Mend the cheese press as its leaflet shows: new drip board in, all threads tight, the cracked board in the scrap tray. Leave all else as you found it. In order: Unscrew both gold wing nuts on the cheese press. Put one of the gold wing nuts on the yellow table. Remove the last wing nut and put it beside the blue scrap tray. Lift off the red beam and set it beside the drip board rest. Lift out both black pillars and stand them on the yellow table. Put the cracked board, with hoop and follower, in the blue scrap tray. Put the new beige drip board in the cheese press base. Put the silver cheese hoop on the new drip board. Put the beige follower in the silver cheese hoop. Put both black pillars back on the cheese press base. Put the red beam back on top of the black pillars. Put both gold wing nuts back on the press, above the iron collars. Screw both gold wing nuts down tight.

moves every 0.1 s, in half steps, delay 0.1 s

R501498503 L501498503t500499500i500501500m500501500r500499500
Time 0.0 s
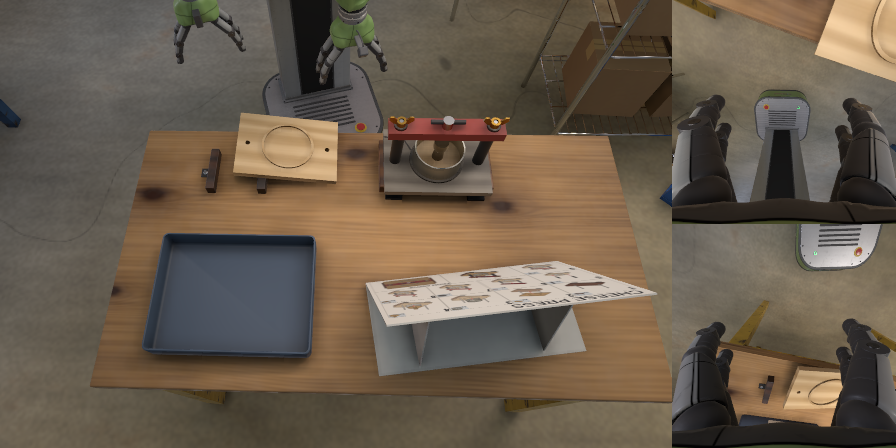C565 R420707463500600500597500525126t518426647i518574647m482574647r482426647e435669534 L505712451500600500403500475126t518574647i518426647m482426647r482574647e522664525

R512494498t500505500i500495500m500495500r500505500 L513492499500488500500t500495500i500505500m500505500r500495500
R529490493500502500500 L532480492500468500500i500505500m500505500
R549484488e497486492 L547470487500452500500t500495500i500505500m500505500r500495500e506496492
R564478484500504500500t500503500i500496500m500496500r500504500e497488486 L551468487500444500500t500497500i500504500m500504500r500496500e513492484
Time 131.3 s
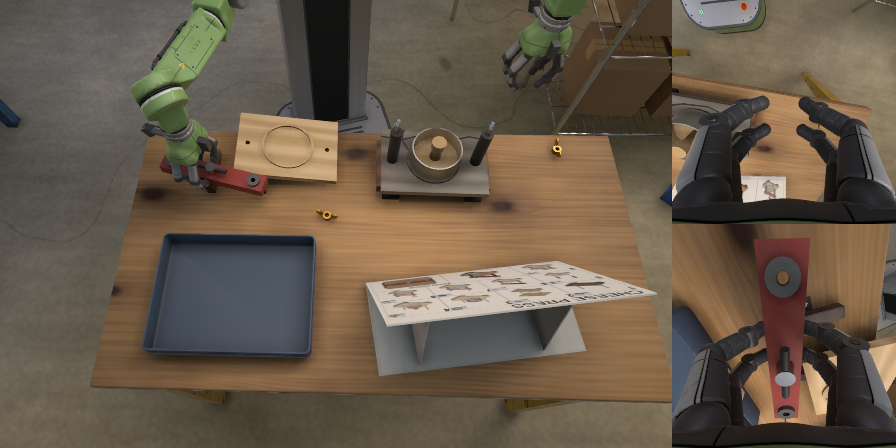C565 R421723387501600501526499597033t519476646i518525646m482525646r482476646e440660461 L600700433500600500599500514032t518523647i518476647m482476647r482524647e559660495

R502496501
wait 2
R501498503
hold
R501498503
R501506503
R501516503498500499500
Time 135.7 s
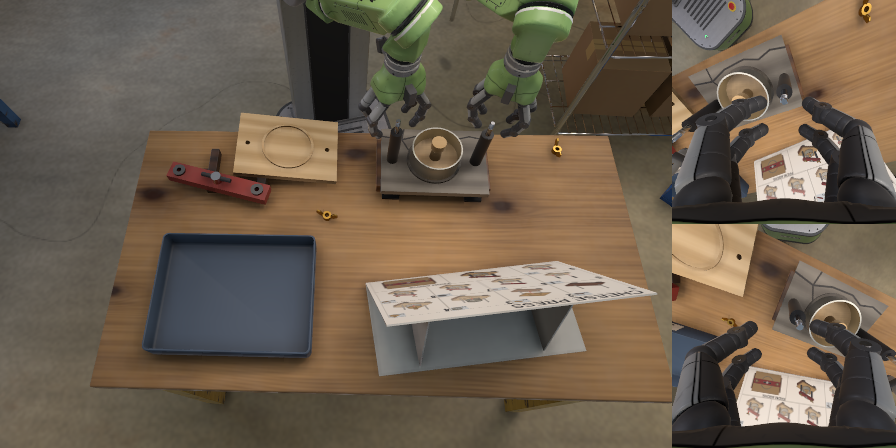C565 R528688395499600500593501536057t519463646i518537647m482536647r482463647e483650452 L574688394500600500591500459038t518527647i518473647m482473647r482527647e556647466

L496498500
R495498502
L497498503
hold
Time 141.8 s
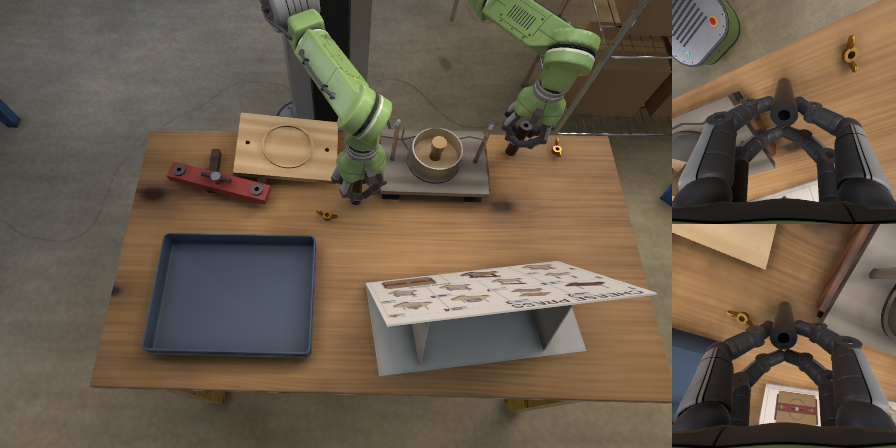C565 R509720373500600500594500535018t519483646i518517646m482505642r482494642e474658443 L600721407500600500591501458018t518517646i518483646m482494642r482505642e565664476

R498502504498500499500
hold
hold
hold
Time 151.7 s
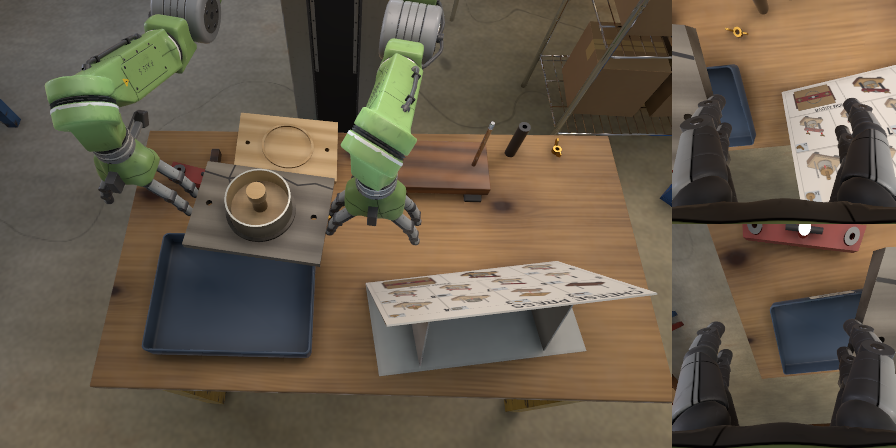C565 R408685349498600500598502482126t519426647i518574646m482575647r482426647e429646420 L507686331503600500599497483126t518575646i518426647m482426647r482574647e525646403

B530497465
Li500477487 B522498474
Ri500525486 B513499484
Rm500521487
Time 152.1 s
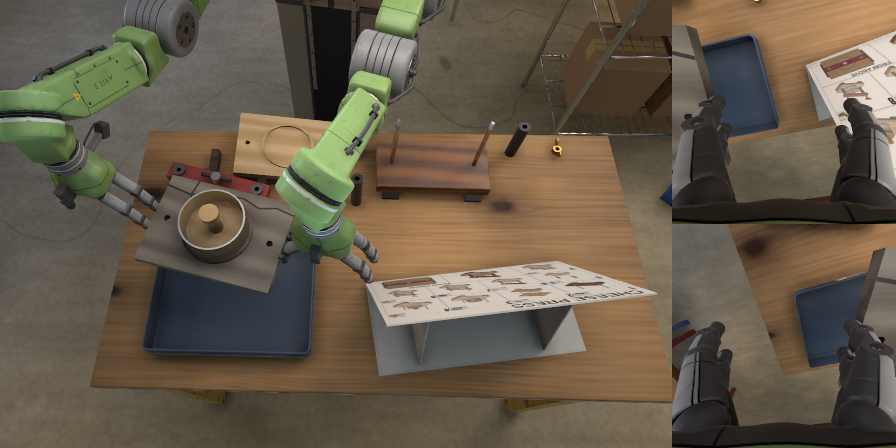C565 R395685346498600501596502474126t519426647i518574646m482575647r482426647e422646416 L492686320503600500597497475126t518575646i518426647m482427646r482574647e516646391

hold
Li500477486
hold
hold
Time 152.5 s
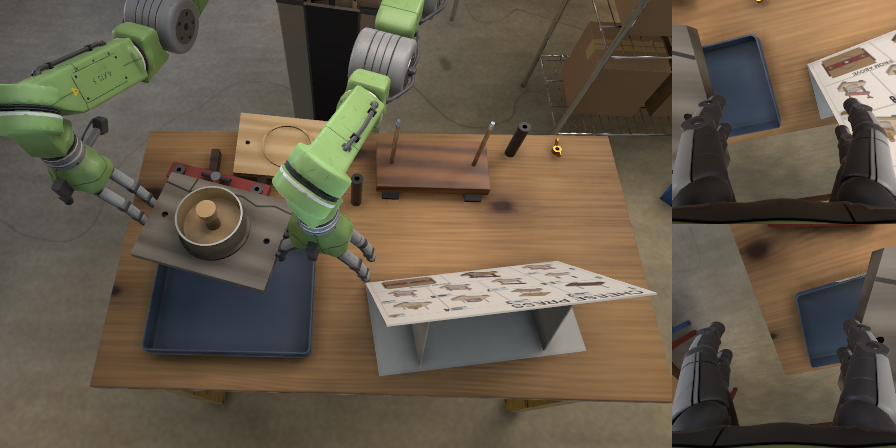C565 R396684348498600501597502474126t519426647i518574647m482574646r482426647e422646416 L493685322503600499597497475126t518575646i518427647m482427646r482574647e516646391

hold
Lm500475486
Li500476486
Rm500521489
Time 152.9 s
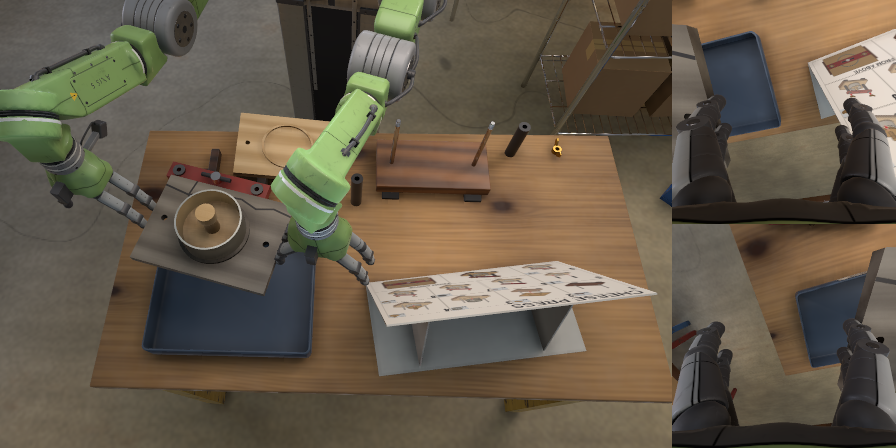C565 R395685346498600501597502474126t519426647i518574647m482574646r482426647e422645416 L492686321503600500597497475126t518575646i518427646m482426646r482574647e516646391

hold
Li500476487
hold
Ri500525485 Li500476487
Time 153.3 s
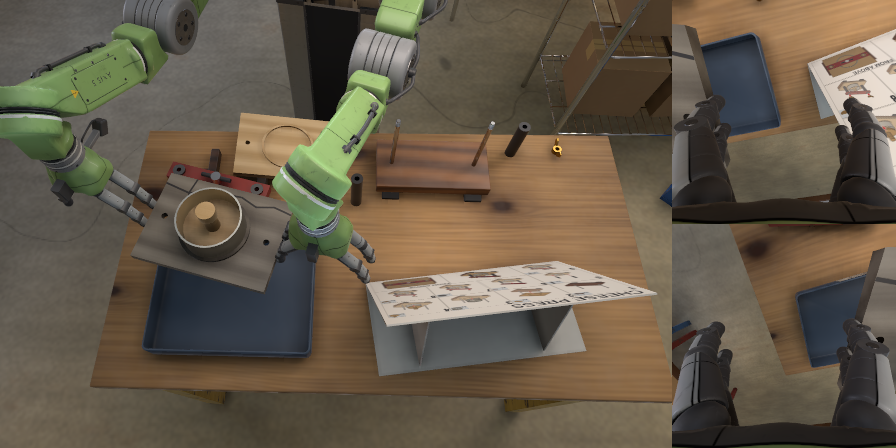C565 R395685347498600501596502474126t519426647i518574647m482574647r482426647e422645416 L493686321503600499597497475126t518575646i518426646m482426646r482574647e516646391

Lm500476487
Lm500477488
hold
R519498497 L484496506
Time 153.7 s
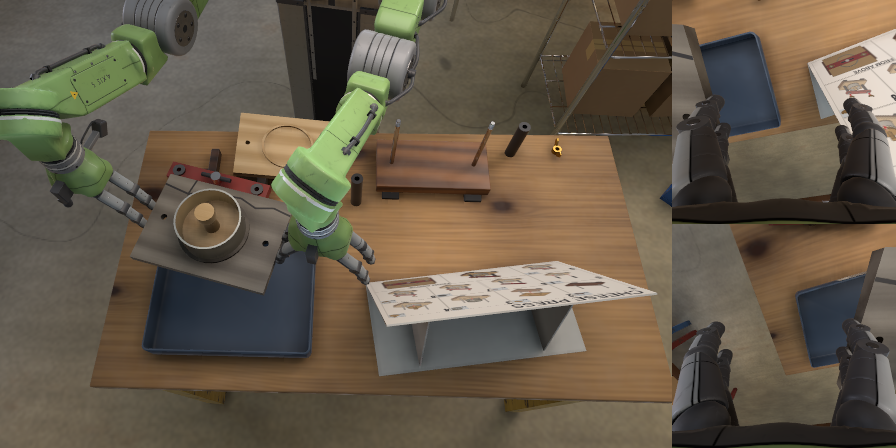C565 R395685347498600501597502474126t519426647i518574647m482574647r482426647e422645416 L493686321503600500597497475126t518575646i518426646m482425647r482574647e516646391

R519510486 L483508495i500477487m500478487
R516528472e499506478 L483526479e496502485
R516548459 L481546468m500478486
R515564454 L481560463
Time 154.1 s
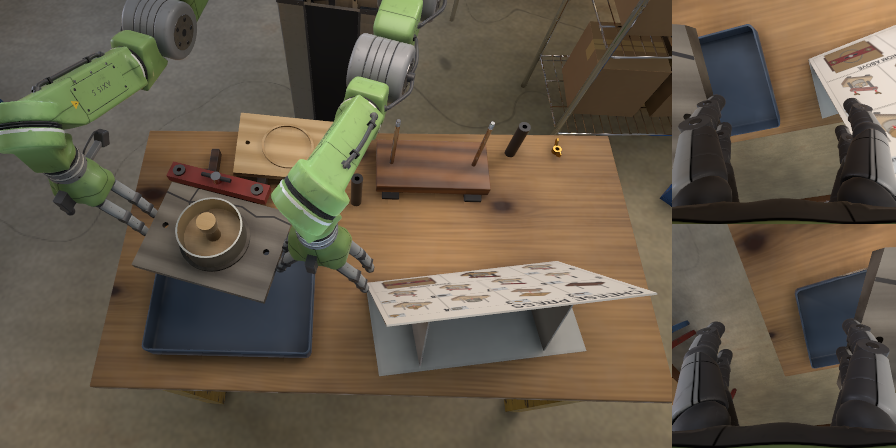C565 R395691342498600502596502474126t519426647i518574647m482574647r482426647e421647412 L492693316503600500597497475126t518575646i518426647m482426648r482574647e515647387

R516576459 L482572466
R516582468m500522488 L482580475
R518578479 L484576487
R518568488 L486566498
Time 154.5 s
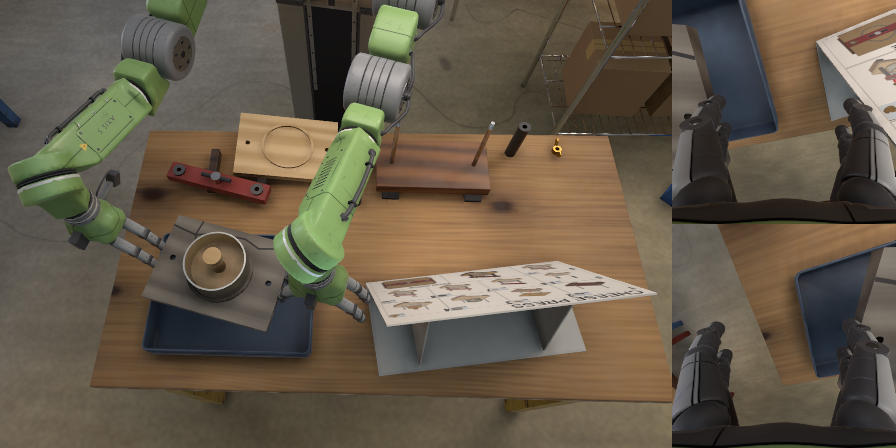C565 R394709334498600502596503473126t519426647i518574647m482574647r482426647e420653407 L491711309503600501597497475126t518575646i518426647m482426647r482574647e514650382

R519552495i500526484m500522487 L486550503
R519536497 L485534504i500476486
R519514497 L484512506
Rm500522487
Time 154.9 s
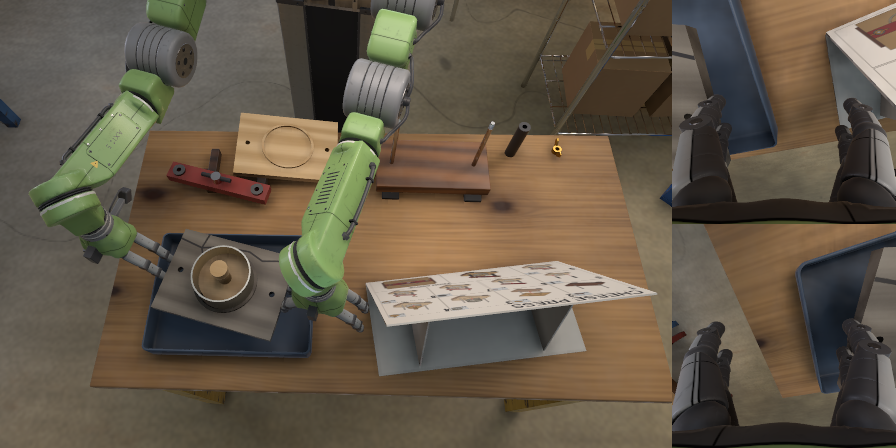C565 R394718333498600501596502474126t519426647i518574646m482574647r482426647e420656407 L491720308503600500597497475126t518575646i518426647m482426647r482574647e514652382

hold
R519496502
hold
Li500475485
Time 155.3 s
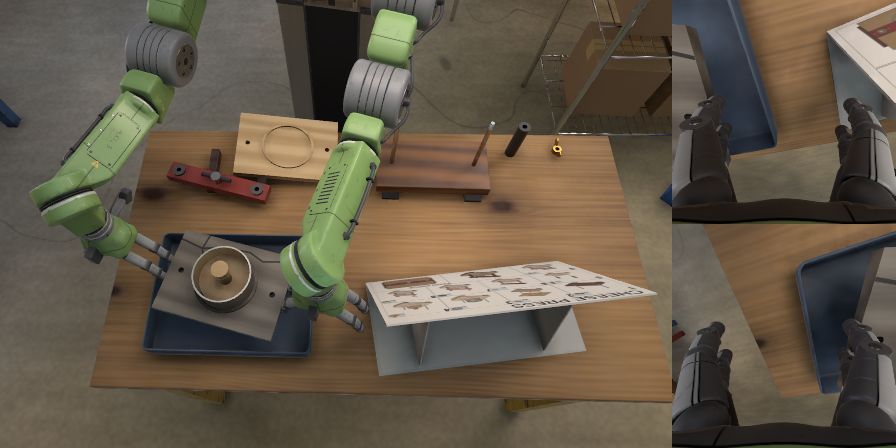C565 R394718334498600501597502474126t519426647i518574646m482574646r482426647e420656407 L491720308503600500597497475126t518575646i518427647m482427647r482574647e515653382

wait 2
R516518498499500493500i500526485 L482506505501500503500m500476486
R512542497499500491500 L480522502502502501500
R514554497499500491500m500521488 L479540504
R516556498 L481548505
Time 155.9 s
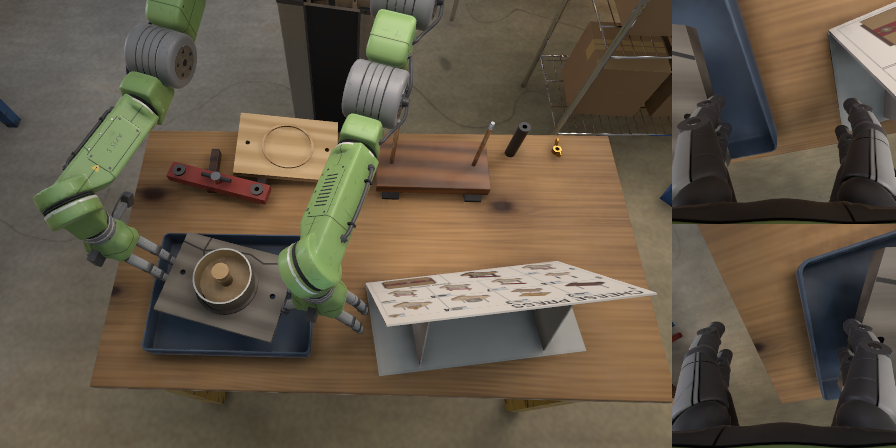C565 R394723333499600501597501474126t519426647i518575646m482575646r482426647e419656406 L491723308504600500597496475126t518575646i518426647m482426646r482574647e514652381

R518550499 L483548508502500505500
R520538500 L485536509
R520526500 L485524509
R519518502 L485516509i500474485
